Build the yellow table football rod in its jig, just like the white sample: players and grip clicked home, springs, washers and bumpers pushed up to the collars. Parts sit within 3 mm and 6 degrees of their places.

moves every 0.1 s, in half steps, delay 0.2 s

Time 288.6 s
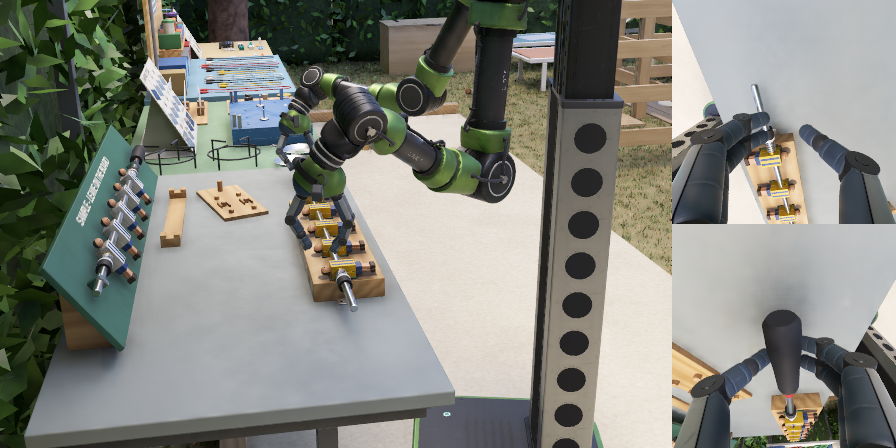C520 R470654803506593464599500516027t500479644i512523646m488522646e552600773 L490626586500600500401500512032t500525645i512476647m488476647e567611632

R503498494t500521492i500480493m500479492
R503498486t500527488i500475490m500474489
R505498474t500528487i500474490m500473489
R507498465t500529487
R508498463
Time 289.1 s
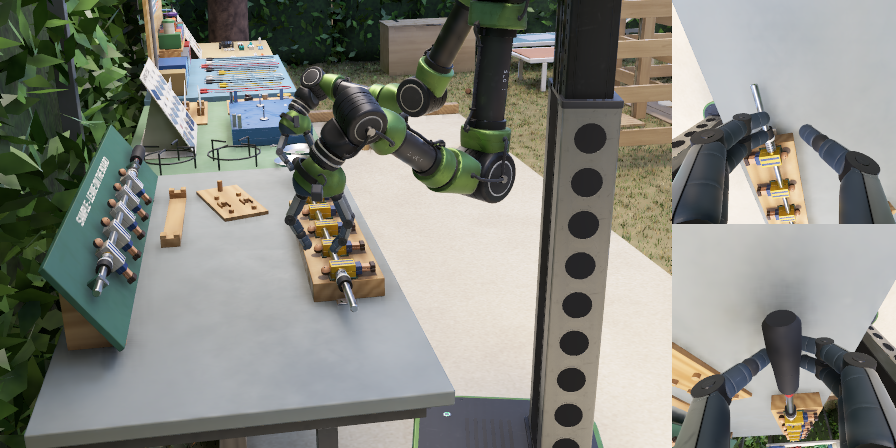C520 R470654801506593464599500516026t500479644i512522646m488522646e553601772 L490626587500600500401500512032t500525645i512476647m488476647e567611632

R507498465
R507500467
R505498472
R505500474
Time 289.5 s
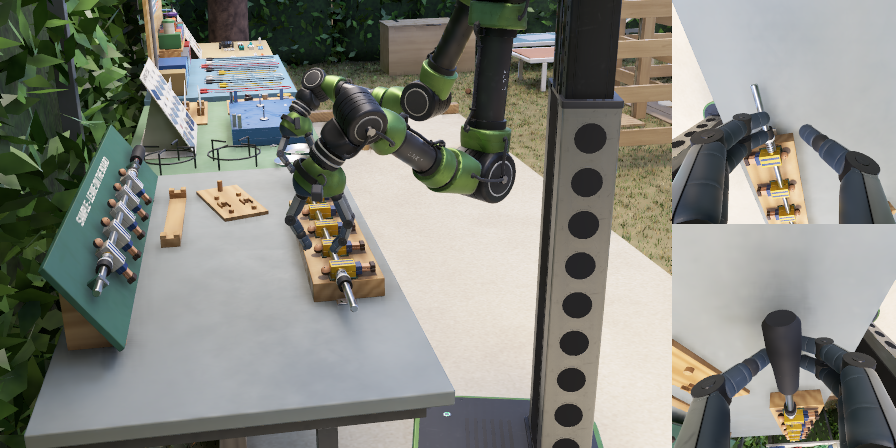C520 R471654796506593464599500516026t500479644i512522646m488522646e555602769 L490626586500600500401500512032t500525645i512476647m488476647e567611632

R505502477
R504504479
R505504480
R505504477
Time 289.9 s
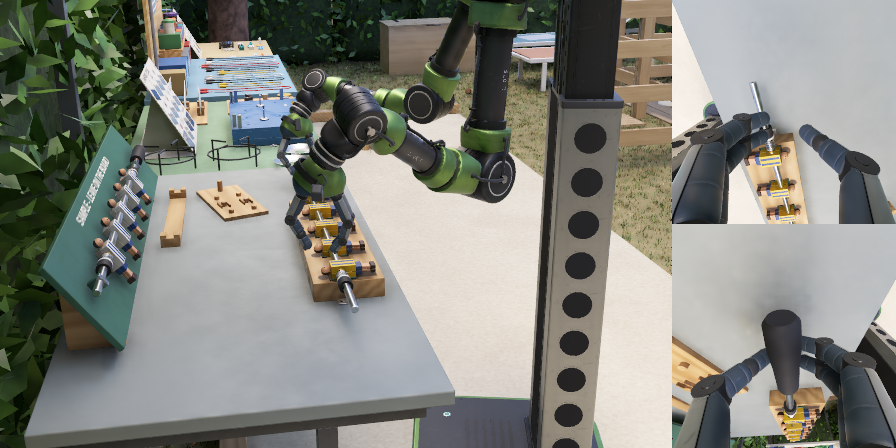C520 R472654793506593464599500516026t500479644i512522646m488522646e557604767 L490626587500600500401500512032t500525645i512476647m488476647e567611632

R507506476
hold
R505506477t500530485i500476491m500475491
hold
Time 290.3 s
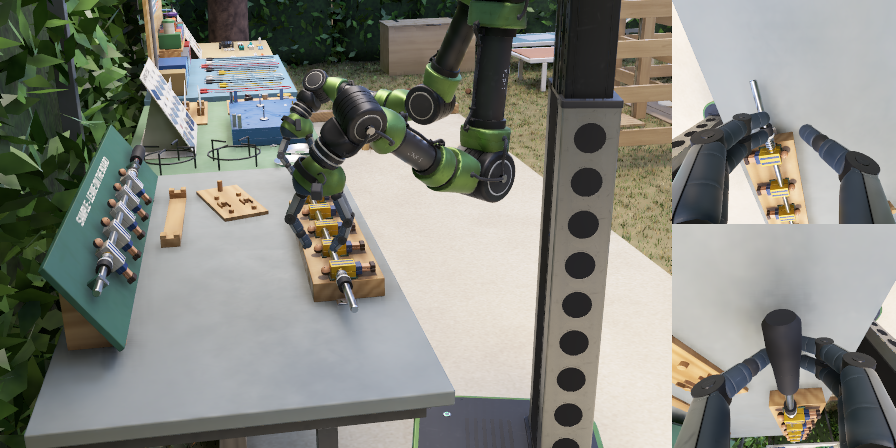C520 R472654792506593464599500516026t500479644i512522646m488522646e557604766 L490626587500600500401500513032t500525645i512476647m488476647e567611632

hold
R506502486
R504500493
R503500500
R501498504
